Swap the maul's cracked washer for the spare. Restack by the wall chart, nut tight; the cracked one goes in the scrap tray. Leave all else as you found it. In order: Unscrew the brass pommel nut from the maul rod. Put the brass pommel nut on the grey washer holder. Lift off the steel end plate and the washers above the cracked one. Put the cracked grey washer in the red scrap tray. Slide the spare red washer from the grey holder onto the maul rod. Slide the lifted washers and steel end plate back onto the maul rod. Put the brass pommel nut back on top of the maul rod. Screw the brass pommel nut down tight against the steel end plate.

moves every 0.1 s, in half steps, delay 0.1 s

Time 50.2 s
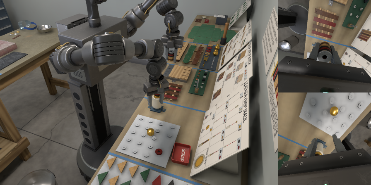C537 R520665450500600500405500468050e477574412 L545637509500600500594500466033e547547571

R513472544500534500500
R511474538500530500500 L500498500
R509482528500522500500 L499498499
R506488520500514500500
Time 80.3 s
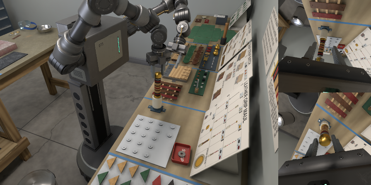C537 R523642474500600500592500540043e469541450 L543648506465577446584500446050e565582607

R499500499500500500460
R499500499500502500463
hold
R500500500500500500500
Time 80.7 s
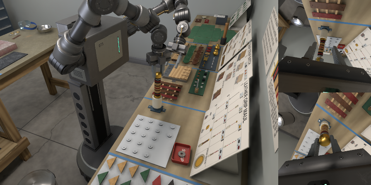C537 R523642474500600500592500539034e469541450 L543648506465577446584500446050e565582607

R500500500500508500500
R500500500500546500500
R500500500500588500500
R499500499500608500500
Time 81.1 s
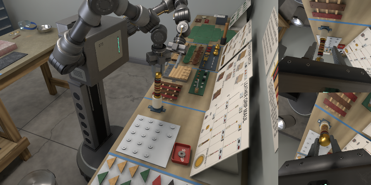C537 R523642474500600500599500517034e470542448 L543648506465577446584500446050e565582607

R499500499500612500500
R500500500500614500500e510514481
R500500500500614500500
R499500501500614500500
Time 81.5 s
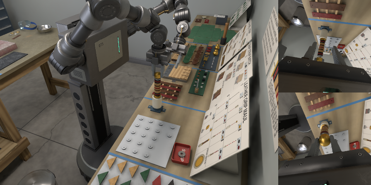C537 R523642474500600500579500439034e472545443 L543648506465577446584500446050e565582607

R500500500500614500500
R500500500500612500500e510514484
R499500499500614500500
R497500500500612500500
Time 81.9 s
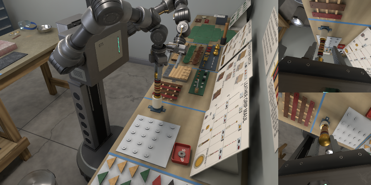C537 R523643474500600500508500400034e474549439 L543648506465577446584500446050e565582607

R499500501500612500500
R500500500500614500500e508516489
R500500500500614500500
R500500500500616500500
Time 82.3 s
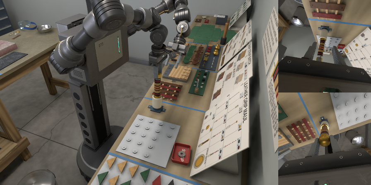C537 R523643474500600500432500427034e476553435 L543648506465577446584500446050e565582607

R500500500500616500500
R500500500500614500500e510516490
R500500500500614500500
R499500501500614500500
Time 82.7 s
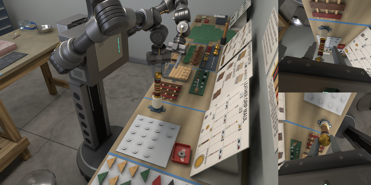C537 R523643474500600500400500503034e478557432 L543648506465577446584500446050e565582607

R499500501500612500500e508516491
R500500500500612500500e500498500
R500500500500606500500
R499500501500568500500e500500500
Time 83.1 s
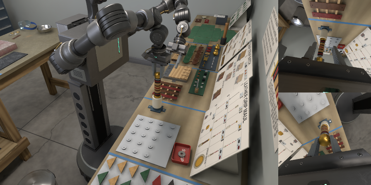C537 R523643474500600500435500576034e479559431 L543648506465577446584500446050e565582607

R499500499500524500500
hold
hold
R500500500500500500510
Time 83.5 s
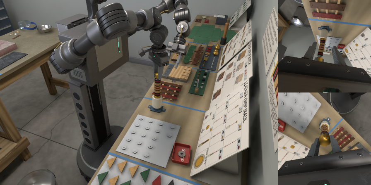C537 R523643474500600500451500587034e479559431 L543648506465577446584500446050e565582607

hold
hold
hold
R500500500500492500500
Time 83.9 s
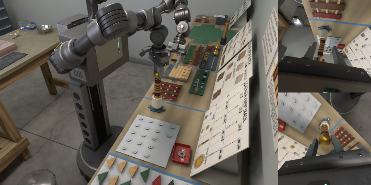C537 R523643474500600500451500587044e479559431 L543648506465577446584500446050e565582607

R500500500500454500500
R499498501500412500500
R497498500500390500500e489480512
R499500499500386500500
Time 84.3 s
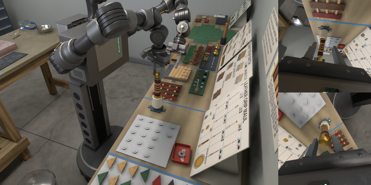C537 R523643474500600500419500559044e478556433 L543648506465577446584500446050e565582607

R500500500500386500500
R500500500500386500500e490480516
R500500500500388500500
R500498500500388500500
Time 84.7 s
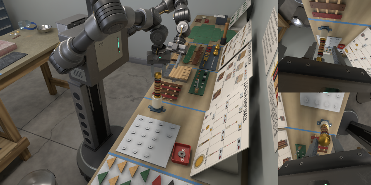C537 R523643474500600500402500479044e476552436 L543648506465577446584500446050e565582607

R500498500500388500500e488480516
R500500500501386499500
R499500499500386500500
R499500499500388500500e489480520
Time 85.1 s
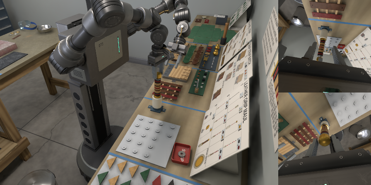C537 R523643474500600500450500413044e474549439 L543648506465577446584500446050e565582607

R500500500500386500500
R499500501500386500500
R499498501500386500500
R500500500501386499500e488484521
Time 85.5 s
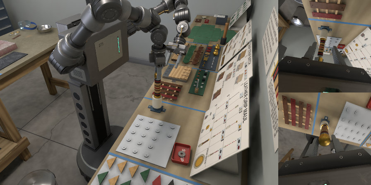C537 R523643474500600499531500405044e472545444 L543648506465577446584500446050e565582607

R501500499501386499500
R500498500500388500500
R500498500500388500500
R500500500500386500500e496494510
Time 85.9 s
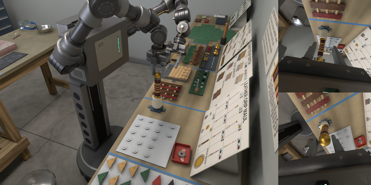C537 R523643474500600500591500459044e469542448 L543648506465577446584500446050e565582607

R499500499500386500500
R499500499500394500500e501500499
R499500499500432500500
R500500500500474500500
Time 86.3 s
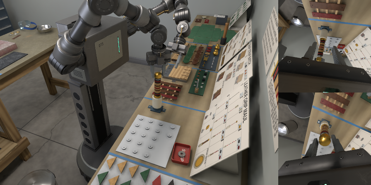C537 R523643474500600500594500535044e469542448 L543648506465577446584500446050e565582607

hold
R500500500500500500460
R500500500500502500460
R500500500500502500460
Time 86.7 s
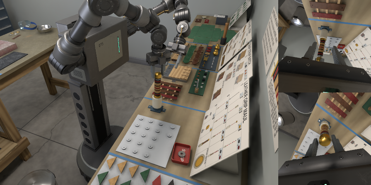C537 R523643474500600500592500540035e469542448 L543648506465577446584500446050e565582607

R500500500500500500490
R500500500500508500490
R500500500500546500490
R500500500500588500500
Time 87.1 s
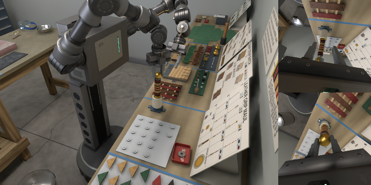C537 R523643474500600500594500534034e470542448 L543648506465577446584500446050e565582607

R499500499500608500500
R499500499500614500500
R500500500500614500500
R499500501500614500500
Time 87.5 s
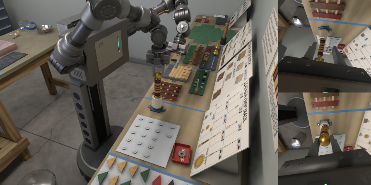C537 R523643474500600500590500457034e472546442 L543648506465577446584500446050e565582607

R499500501500614500500
R500500500500612500500e507514484
R500500500500614500500
R497500500500612500500
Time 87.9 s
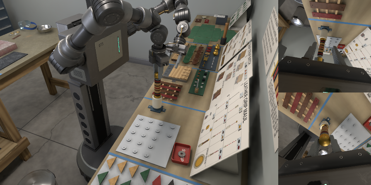C537 R523643474500600500529500404034e474549438 L543648506465577446584500446050e565582607

R500500500500614500500
R500500500500614500500e508516486
R500500500500614500500
R499500501500614500500
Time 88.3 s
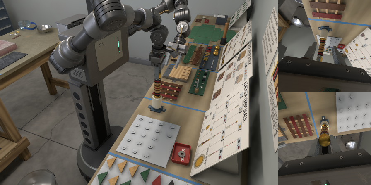C537 R523643474500600500448500415034e476553435 L543648506465577446584500446050e565582607

R500500500500614500500
R500500500500614500500e508516489
R500500500500612500500
R499500501500612500500
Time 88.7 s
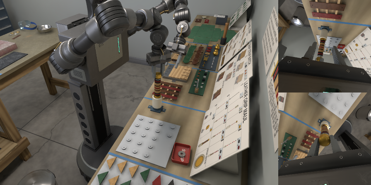C537 R523643474500600500402500482034e478557432 L543648506465577446584500446050e565582607

R499500501500614500500e507512493
R500500500500614500500e499498501
R499500499500614500500
R497500500500608500500e497494503
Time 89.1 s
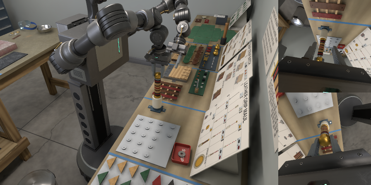C537 R523643474500600500420500560034e479559431 L543648506465577446584500446050e565582607

R500500500500568500500
R500500500500524500500
R500500500500504500500
hold
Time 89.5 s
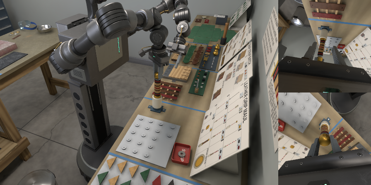C537 R523643474500600500451500587034e479558432 L543648506465577446584500446050e565582607

R500500500500500500510
R500500500500500500509
hold
hold
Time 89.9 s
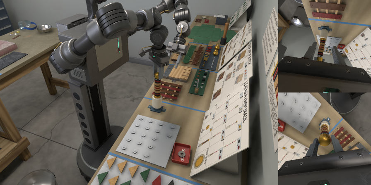C537 R523643474500600500451500587043e479558432 L543648506465577446584500446050e565582607

R497500500500492500500
R497498500500454500500e493488507
R500498500500412500500
R500500500500390500500e489480514
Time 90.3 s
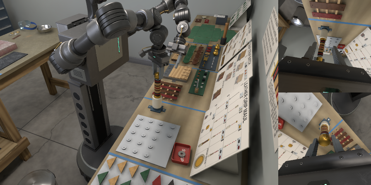C537 R523643474500600500433500574043e478556433 L543648506465577446584500446050e565582607

R500500500500388500500
R500500500500386500500
R500498500500386500500e489480514
R499500499500388500500
